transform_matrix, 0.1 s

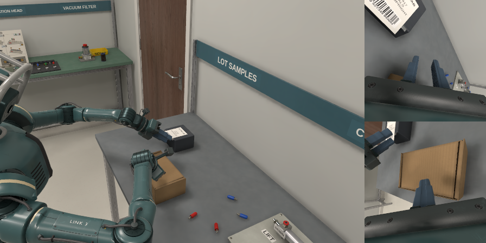R 519 -5 138, 42 58 -70, 35 -82 -46, 0. L 650 177 129, 76 -25 -60, 28 -71 65, 28. Base. Camera 194 -849 864, 40 77 -50, 89 -45 2
right matrix: 0.841 0.346 0.415 0.519 0.052 -0.816 0.575 -0.005 0.538 -0.462 -0.705 0.138; gripper: 0.000
left matrix: 0.585 0.283 0.760 0.650 0.663 -0.707 -0.246 0.177 0.468 0.648 -0.601 0.129; gripper: 0.028
base: 0.000 0.000 0.000

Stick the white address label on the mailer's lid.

right matrix: 0.841 0.347 0.416 0.519 0.052 -0.816 0.576 -0.005 0.539 -0.462 -0.704 0.138
left matrix: 0.514 0.360 0.779 0.648 0.773 -0.587 -0.240 0.198 0.371 0.725 -0.580 0.125
